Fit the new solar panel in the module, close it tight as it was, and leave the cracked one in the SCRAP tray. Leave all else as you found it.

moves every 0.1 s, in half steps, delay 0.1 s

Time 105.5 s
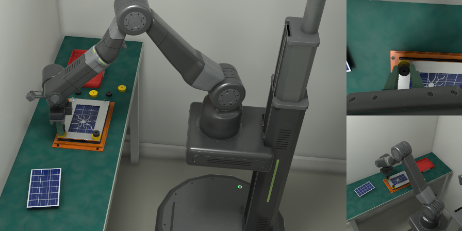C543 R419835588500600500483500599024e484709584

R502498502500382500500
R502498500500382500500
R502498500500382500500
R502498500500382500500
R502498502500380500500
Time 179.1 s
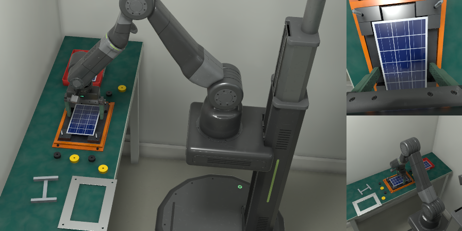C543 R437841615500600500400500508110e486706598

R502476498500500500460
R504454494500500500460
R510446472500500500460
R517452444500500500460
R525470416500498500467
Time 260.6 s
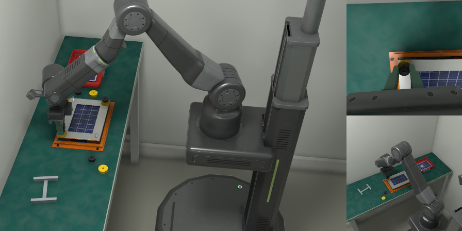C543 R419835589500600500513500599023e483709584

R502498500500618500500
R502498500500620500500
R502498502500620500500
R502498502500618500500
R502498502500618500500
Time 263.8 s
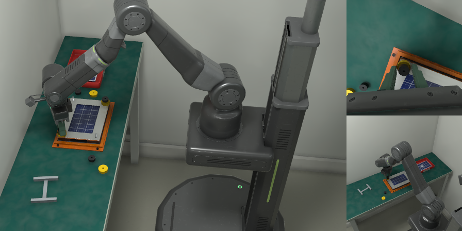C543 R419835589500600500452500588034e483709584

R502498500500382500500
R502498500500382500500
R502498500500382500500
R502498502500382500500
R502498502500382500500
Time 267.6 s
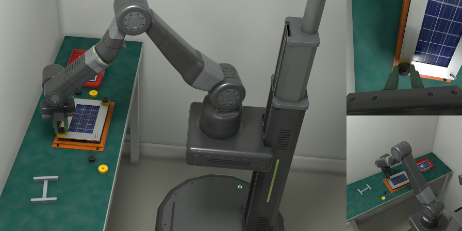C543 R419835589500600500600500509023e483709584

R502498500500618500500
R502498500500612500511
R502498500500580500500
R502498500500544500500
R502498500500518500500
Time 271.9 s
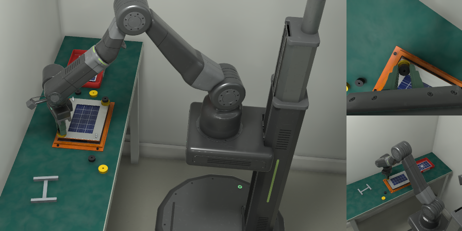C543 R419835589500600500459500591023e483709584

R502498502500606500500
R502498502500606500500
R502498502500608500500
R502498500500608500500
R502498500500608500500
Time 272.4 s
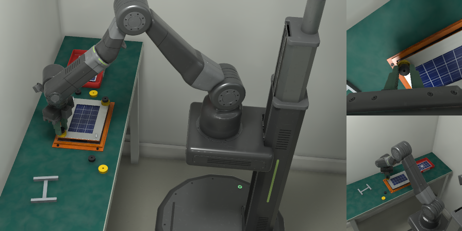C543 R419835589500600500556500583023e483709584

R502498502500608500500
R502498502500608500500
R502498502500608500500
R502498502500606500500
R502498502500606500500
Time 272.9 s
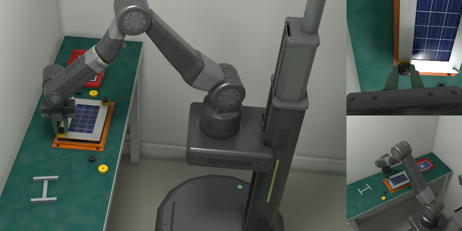C543 R419835588500600500600500495023e483709584

R502498502500604500500
R502498502500588500500
R504498500500568500500
R504498500500550500500
R504498502500534500500
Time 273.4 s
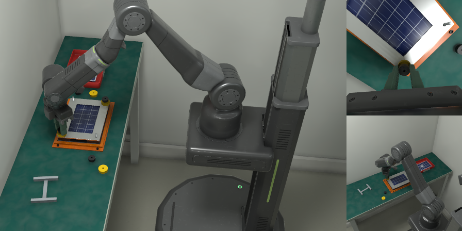C543 R419835589500600500562500422023e483709584

R502498502500520500500
hold
hold
R504498500500502500523
hold
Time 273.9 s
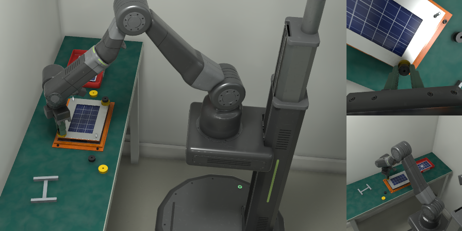C543 R419835589500600500549500413023e483709584

hold
hold
hold
hold
R500496502500496500500
R502478500500480500500
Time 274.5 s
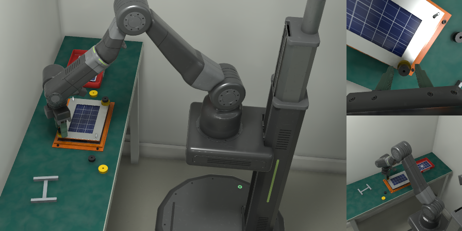C543 R420835589500600500548500412046e483709584

R504462498500460500500
R514466490500432500500
R526478480498410500500
R542490464498400500500
R556496451500396500500
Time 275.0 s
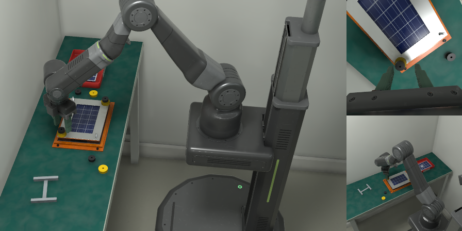C543 R422829586500600500584500446046e488705583

R563498447500396500500
R565498445500398500500
R565500445500398500500
R565500445500398500500
R565500445500398500500
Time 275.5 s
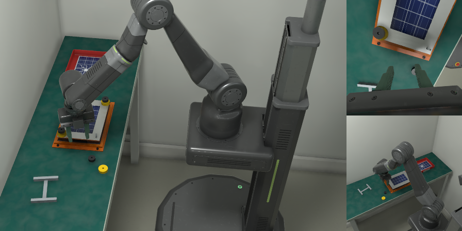C543 R439829572500600500592500540046e498699576

R565504445500398500500
R562524449500398498500
R554542455500402498500
R540542468498422498500
R524532480498446500500
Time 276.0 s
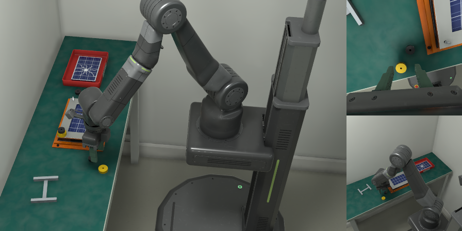C543 R455834557500600501519499598046e505697567

R512516492500472500500
R504504498
hold
hold
R502512502498500500500
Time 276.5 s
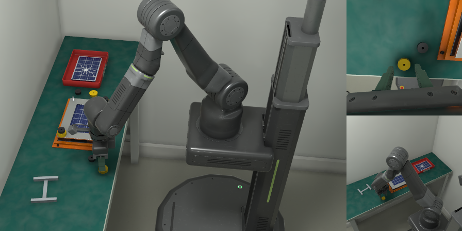C543 R458838555500600501494499600046e504699564

R502524502
R502530502
R502528500
R502518500
hold
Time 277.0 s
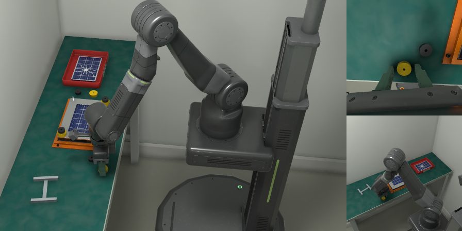C543 R459845554501600500494500600046e500703561

R500500502
R500500502500500502479
hold
hold
hold
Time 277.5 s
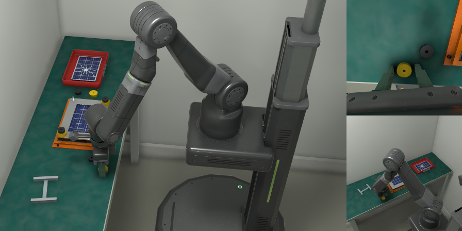C543 R458846554500600500494500600046e499704561

hold
hold
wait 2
R498476518500488500500
R492450540500474500500
R485432570500454500500
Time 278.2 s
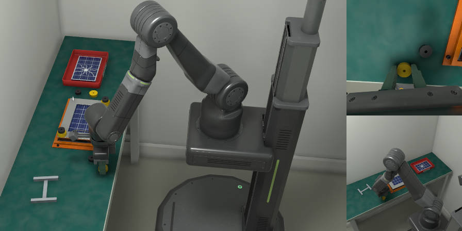C543 R458844556500600500490500599030e500702562

R477430594500436500500
R473450604500428500500
R475478600502430500500
R481502576502446500500
R488514550502464500500
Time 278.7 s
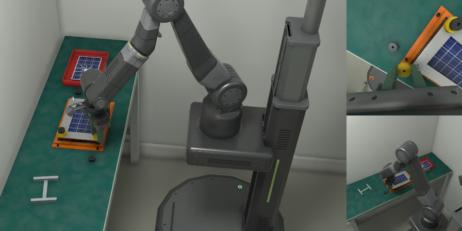C543 R452830580500600499438501579030e504694580

R494512524502482500500
hold
hold
hold
hold
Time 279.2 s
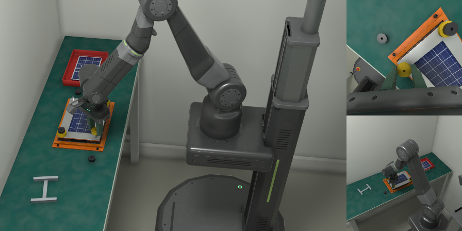C543 R450832586501600500426500567030e500696583

hold
R502500502
R500504500
R500506500
R502508500
R502508500
R502508500
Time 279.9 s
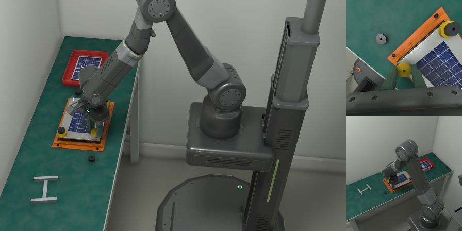C543 R450834586501600500426500567030e499697582

R502506500
R502508502
R502508502
R502508500
R502508500
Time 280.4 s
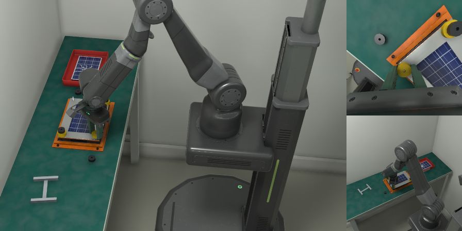C543 R450836586500600500426500567030e497698582

R502508500
R502506502500500502516
hold
hold
R502498500
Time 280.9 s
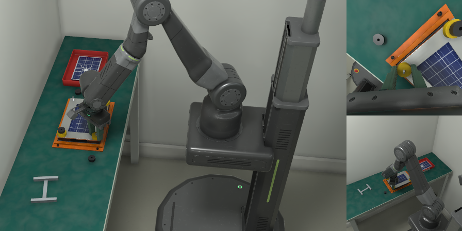C543 R450838586500600500426500567031e496699581

hold
hold
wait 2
R502478500500484500500
R502458500500466500492
R502458498500444500500
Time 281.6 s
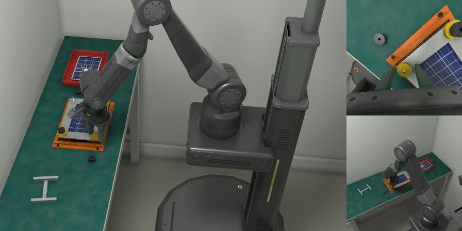C543 R450836586500600500423500564046e497698582

R500472492500424500500
R498488470500412500500
R495498446500410500500
R495514428500412500500
R495528424500416500500
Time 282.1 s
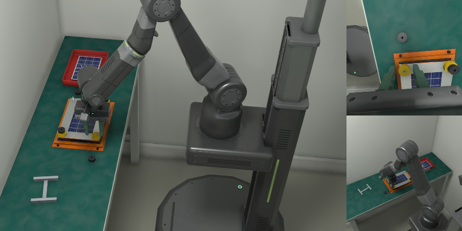C543 R449830579500600500400500499038e502696580

R497534440500434500500
R498530462500456500500
R500516482498478500500
R502504496
hold
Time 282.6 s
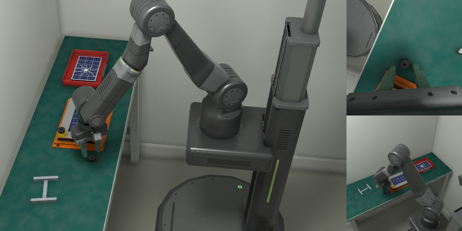C543 R448838565501600500415501448038e498701570

hold
R502512500
R502526500
R500530500
R502528500500500502500
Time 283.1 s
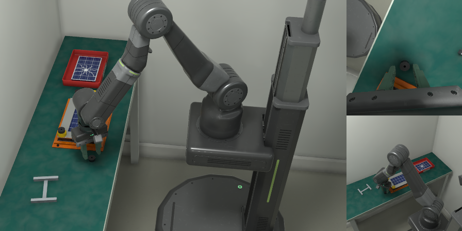C543 R448841565501600500415500448038e496703569

R502516500
R502506500
hold
R502500502
R502498502500500500479
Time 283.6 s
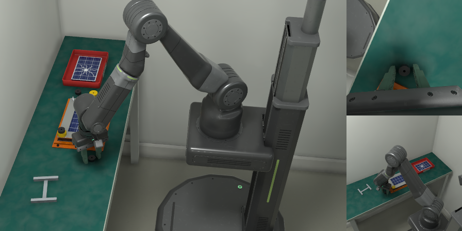C543 R448845565500600500415500448038e493705568

hold
hold
hold
hold
hold
hold
R502500502500500500504
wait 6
R502476512500486500500
R504452524500470500500
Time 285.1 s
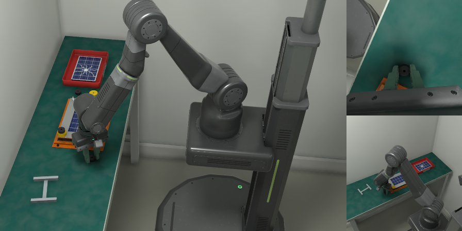C543 R448845565500600500415500448024e493705568

R506434544500446500500
R509430564500426500500
R509452572500418500500
R507480568500420500500
R505502552502438500500
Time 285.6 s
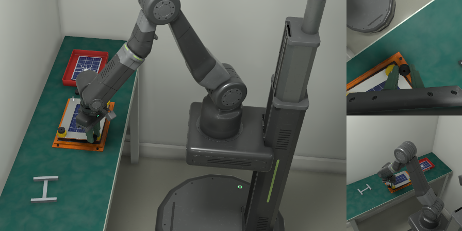C543 R449830578500600500454500411024e502696579

R504510532502458500500
R504508514500478500500
R502502504
hold
hold
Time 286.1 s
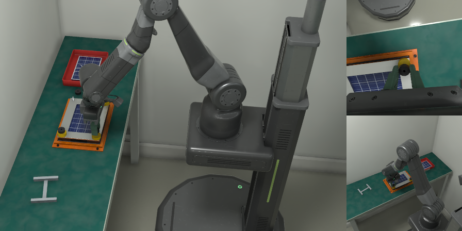C543 R450832586500600500487500401024e501696583

R502500500
R502504500
R500506498
R500506500
R502508500
R504508500
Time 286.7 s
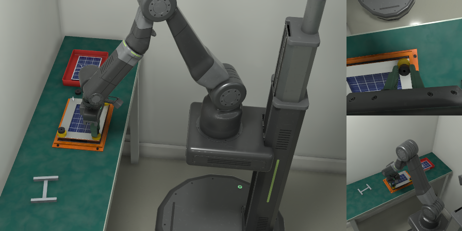C543 R450833586500600500487500401024e500696582

R502510500
hold
R502498500
hold
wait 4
R500498500500550502500
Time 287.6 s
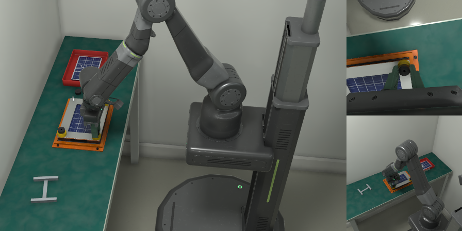C543 R450834586500600500487500401024e499697582

R500498500500600502500
R500498502500616502500
R502498502500618500500
R502498502500618500500
R502498502500618500500
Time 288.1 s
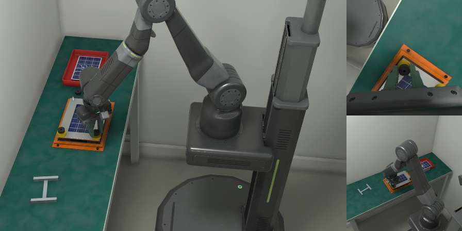C543 R450834586500600500413500451024e499697582

R502498502500618500500
R502498500500620500500
R502498500500620500500
R502498500500618500500
R502498500500618500500
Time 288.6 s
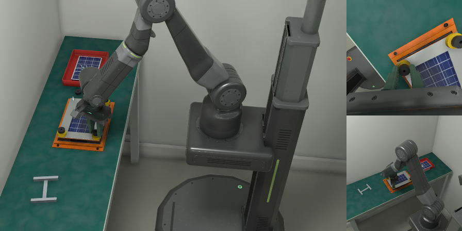C543 R450834586500600501419500558024e499697582

R502498500500618500500
R502498500500618500500
R502498500500618500500
R502498500500618500500
R502498500500618500500
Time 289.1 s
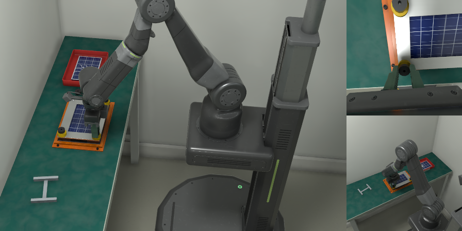C543 R450834586501600500517500599024e499697582

R502498500500620500500
R502498500500620500500
R502498500500618500500
R502498500500618500500
R502498500500618500500
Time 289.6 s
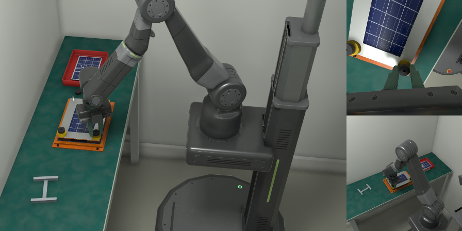C543 R450834586500600500596500527024e499697582

R502498500500618500500
R502498500500618500500
R502498500500612500510
R502498500500580500500
R502498500500544500500
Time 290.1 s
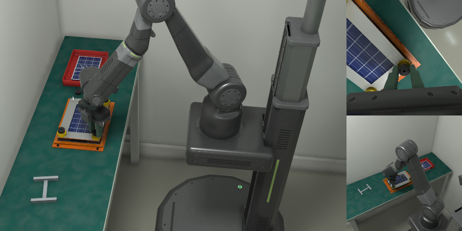C543 R450834586500600500571500429024e499697582

R502498500500518500500
hold
hold
R502500500500500500500
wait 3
R502498502500450502500
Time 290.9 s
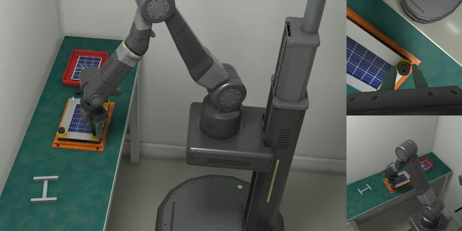C543 R450834586500600500561500421034e499697582

R502498502500400502500
R502498500500384500500
R502500500500382500500
R502500500500382500500
R502498502500382500500
